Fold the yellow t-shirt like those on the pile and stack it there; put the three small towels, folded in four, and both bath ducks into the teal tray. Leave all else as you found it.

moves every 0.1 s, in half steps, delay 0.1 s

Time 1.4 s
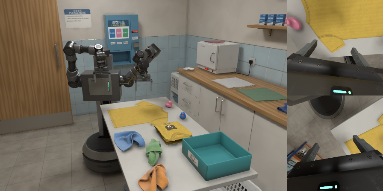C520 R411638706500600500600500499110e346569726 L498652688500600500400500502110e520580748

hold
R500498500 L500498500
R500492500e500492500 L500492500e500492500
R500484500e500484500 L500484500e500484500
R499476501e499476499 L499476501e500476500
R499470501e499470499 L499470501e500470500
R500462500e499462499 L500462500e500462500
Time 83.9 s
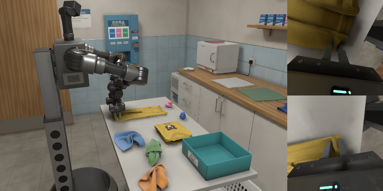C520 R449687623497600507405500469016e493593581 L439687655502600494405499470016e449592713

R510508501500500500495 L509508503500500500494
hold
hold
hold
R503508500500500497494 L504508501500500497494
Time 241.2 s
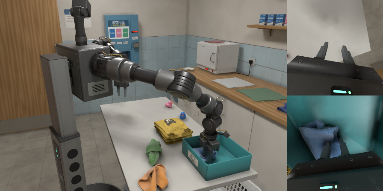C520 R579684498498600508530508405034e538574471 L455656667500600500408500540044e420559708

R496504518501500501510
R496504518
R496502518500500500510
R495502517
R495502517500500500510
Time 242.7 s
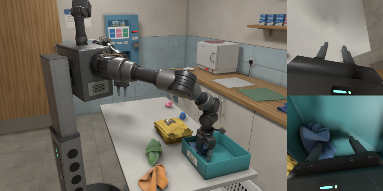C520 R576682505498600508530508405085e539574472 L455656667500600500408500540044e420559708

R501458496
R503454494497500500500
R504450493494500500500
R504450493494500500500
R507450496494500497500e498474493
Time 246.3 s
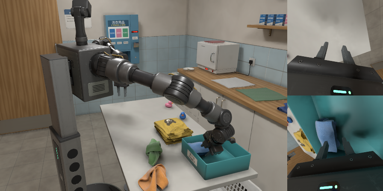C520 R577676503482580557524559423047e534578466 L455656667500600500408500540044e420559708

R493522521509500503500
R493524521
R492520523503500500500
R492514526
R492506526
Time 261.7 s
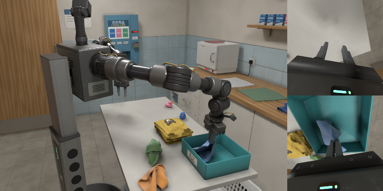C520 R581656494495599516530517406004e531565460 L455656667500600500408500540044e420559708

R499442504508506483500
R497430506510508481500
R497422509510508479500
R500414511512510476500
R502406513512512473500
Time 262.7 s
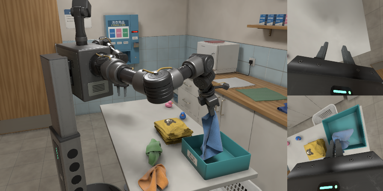C520 R580620498531590529523523405004e512566441 L455656667500600500408500540044e420559708

R502406527513506487500e501486499
R500412528511506486500e500474500 Le499498499
R500416528510506487500
R502428527508504489500
R503436523510504490500
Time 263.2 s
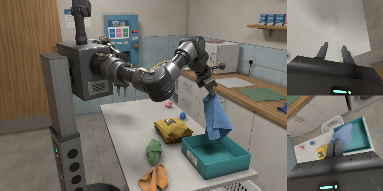C520 R581597504544582535521528407004e512563441 L455656667500600500408500540044e420559708

R503450520507504493500
R502460516506504494500e501486504
R500478508e497484500 Le499500499
R500490503503500497500
hold
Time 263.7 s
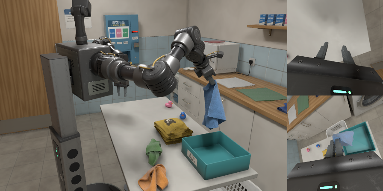C520 R581584509551577538521532408004e513559442 L455656667500600500408500540044e420559708

hold
hold
hold
hold
hold
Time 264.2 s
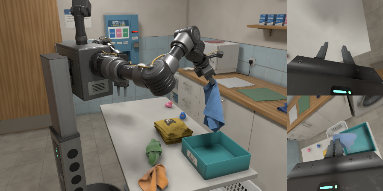C520 R581584509552576539521533408004e512558442 L455656667500600500408500540044e420559708

hold
hold
hold
hold
hold
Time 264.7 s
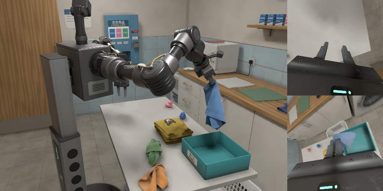C520 R581584509552576539521533408004e512558442 L455656667500600500408500540044e420559708

hold
hold
hold
hold
hold
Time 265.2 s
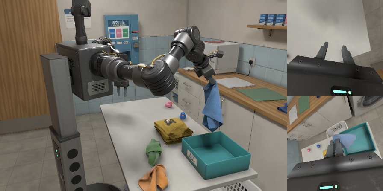C520 R581584509552576539521533408004e512558442 L455656667500600500408500540044e420559708

hold
hold
hold
hold
hold
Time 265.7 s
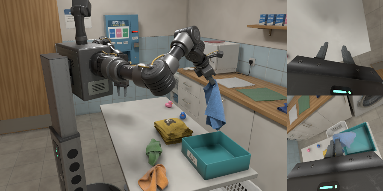C520 R581584509552576539521533408004e512558442 L455656667500600500408500540044e420559708

hold
hold
hold
hold
hold
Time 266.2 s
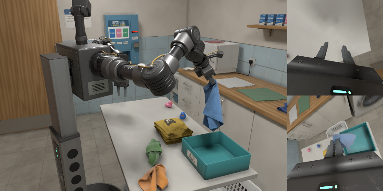C520 R581584509552576539521533408004e512558442 L455656667500600500408500540044e420559708

hold
hold
hold
hold
hold
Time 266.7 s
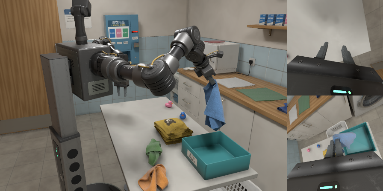C520 R581584509552576539521533408004e512558442 L455656667500600500408500540044e420559708

hold
hold
hold
hold
hold
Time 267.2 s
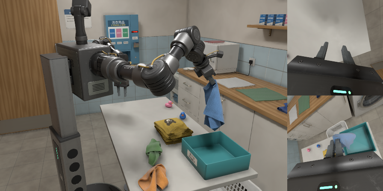C520 R581584509552576539521533408004e512558442 L455656667500600500408500540044e420559708

hold
hold
hold
hold
hold
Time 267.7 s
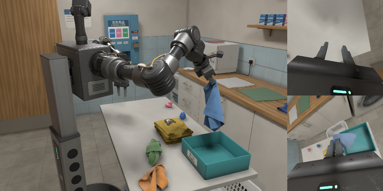C520 R581584509552576539521533408004e512558442 L455656667500600500408500540044e420559708

hold
hold
hold
hold
hold
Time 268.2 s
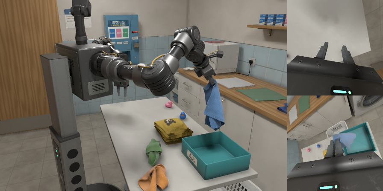C520 R581584509552576539521533408004e512558442 L455656667500600500408500540044e420559708

hold
hold
hold
hold
hold
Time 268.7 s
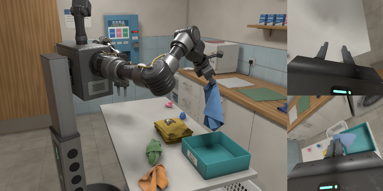C520 R581584509552576539521533408004e512558442 L455656667500600500408500540044e420559708

hold
hold
hold
hold
hold
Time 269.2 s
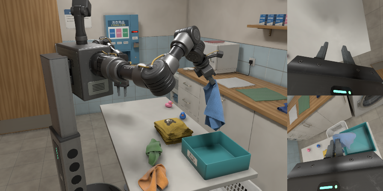C520 R581584509552576539521533408004e512558442 L455656667500600500408500540044e420559708

hold
hold
hold
hold
hold
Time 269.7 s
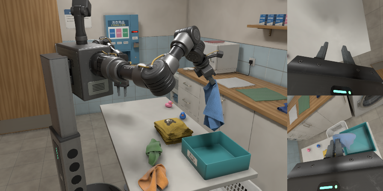C520 R581584509552576539521533408004e512558442 L455656667500600500408500540044e420559708

hold
hold
hold
hold
hold
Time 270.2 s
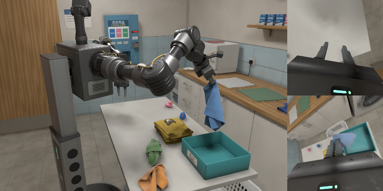C520 R581584509552576539521533408004e512558442 L455656667500600500408500540044e420559708

hold
hold
hold
hold
hold
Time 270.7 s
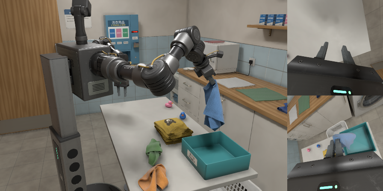C520 R581584509552576539521533408004e512558442 L455656667500600500408500540044e420559708

hold
hold
hold
hold
hold
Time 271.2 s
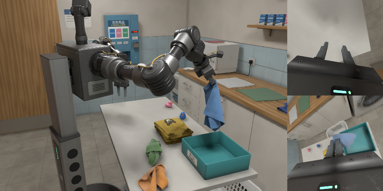C520 R581584509552576539521533408004e512558442 L455656667500600500408500540044e420559708

hold
R502500513501500501500
R505502524503500503500
R508504538506500503500
R508504547507500504500
R508506561511500505500
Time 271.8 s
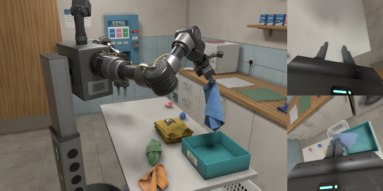C520 R582584513550576540521534408004e515559444 L455656667500600500408500540044e420559708

R507504571513498507500
R508506583514498508500
R507506593514498508500
R503506606516498510500
R497504615517498511500e552504559 Le499500499
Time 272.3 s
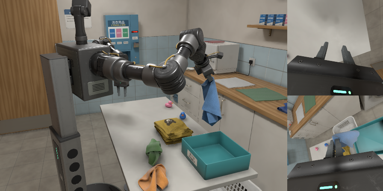C520 R584586530545575548519545413004e524561452 L455656667500600500408500540044e420559708

R493502619516498512500e548496563
R490500619516498512500e545492563
R485500619514498511500e545498569
R479500619514498511500e542500572
R475500615513498513500e538494573
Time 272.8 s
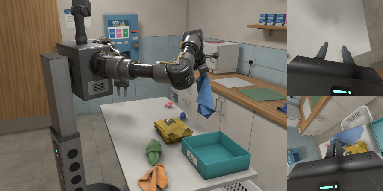C520 R583586559537572558516557419004e536561468 L455656667500600500408500540044e420559708

R471498614512498514500e535488576
R466496612512498514500e532490576
R462496611510498513500
R458496610510498513500
R454498608509498511500
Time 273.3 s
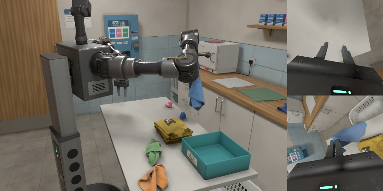C520 R576586586528571565510565425004e545559486 L455656667500600500408500540044e420559708

R449498604507498513500
R446498601507498513500
R443496598506498511500
R439498597506498511500
R435498593506498511500
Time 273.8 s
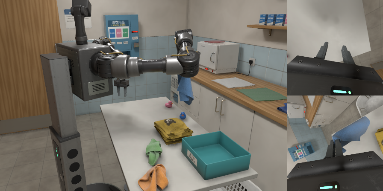C520 R564586612520569569504570429004e550559508 L455656667500600500408500540044e420559708

R433500589504498513500
R431502586503500511500e496490588
R429502584502500510500
R425504580502500510500
R423504576502500510500
